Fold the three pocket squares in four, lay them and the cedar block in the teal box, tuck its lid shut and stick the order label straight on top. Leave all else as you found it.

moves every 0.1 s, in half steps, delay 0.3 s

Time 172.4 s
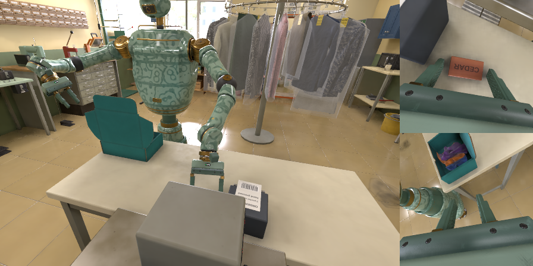C528 R349580468561577480451516414039e315545550 L505630367494582443400500510064e530552460

L499500502500500500490
hold
hold
L502498501
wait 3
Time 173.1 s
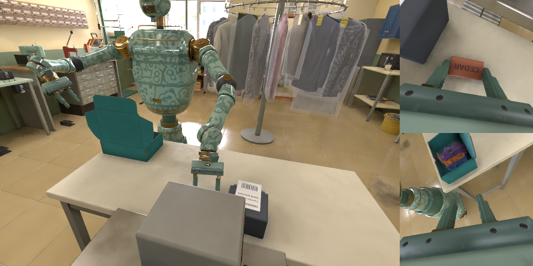C528 R349580468561577480451516414039e315545550 L504630367494582443400500510064e530552460

L500474504e520480497
L500446511e540464501
L500424517e553456508
L497410525e558452512
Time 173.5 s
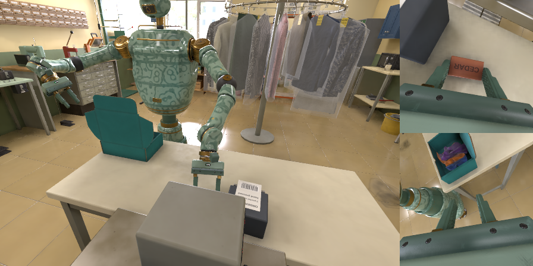C528 R349580468561577480451516414039e315546550 L505626368494582443400500510064e532551460

L489410539502502501500
L481420555503506499500
L469442572504510500500
L462460586506514500500
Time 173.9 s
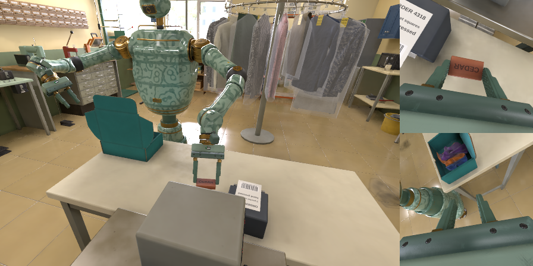C528 R349580468561577480451516414039e315546550 L504610373494582443401500510064e544541463

L457476593507516498500
L454482594507516498500
L454486594509514499500
L455486592509514499500
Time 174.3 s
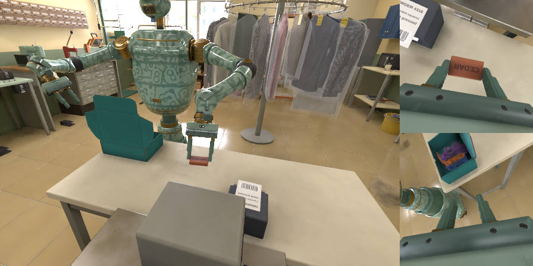C528 R349580468561577480451516414039e315546550 L497601390490584446402501519064e553536468

L464490576506512500500
L473494556504508500500
L487496532503504499500
L496498511
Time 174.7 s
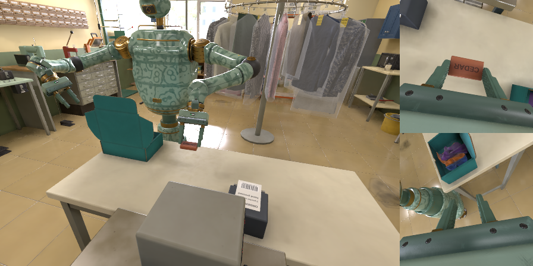C528 R349580468561577480451516414039e315546550 L487597409485586451404500529064e557534471

hold
hold
B499503501
B496511502
B492522504
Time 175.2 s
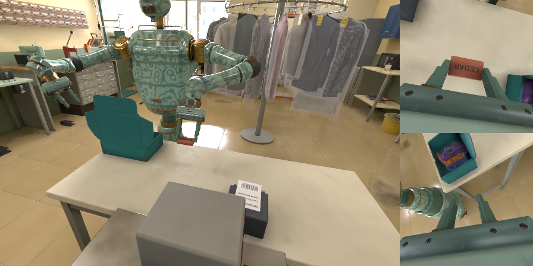C528 R349580468561577480451516414039e315546550 L486597412485587452405500530064e558534472

B489531505
B487536506
B487535506
B489531506
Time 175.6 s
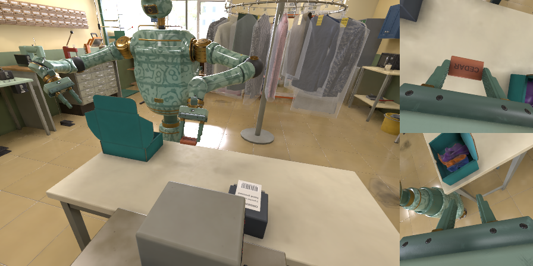C528 R356580467561576481452516414039e324546549 L494597412486587452404501530064e567534473

B492523505
B496512502
hold
hold
